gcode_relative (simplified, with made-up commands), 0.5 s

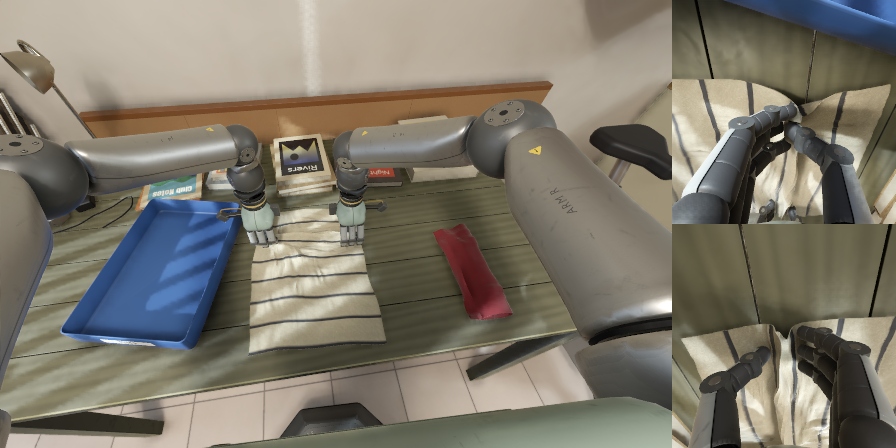R 637 -97 18, 0 -1 -100, -100 -2 0, 30, tips 0 -25 145, 23 23 146, 0 23 147, -23 23 146. L 623 140 43, -3 0 -100, 100 1 -3, 0, tips 0 10 144, 23 5 143, 0 -6 148, -23 3 143. Base. Camera 161 -7 663, 63 -7 -78, -10 -99 0

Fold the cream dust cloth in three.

T1 G91 G1 X-3.9 Y0.1 Z0.7 A0.0 B0.0 C0.0 S15.0
T1 M100 (thumb) 0.0 4.7 -0.2
T1 M100 (index) 0.0 -5.5 -0.1
T1 M100 (middle) 0.0 -6.3 -0.3
T1 M100 (ring) 0.0 -5.5 -0.1
T2 G91 G1 X0.7 Y0.4 Z0.0
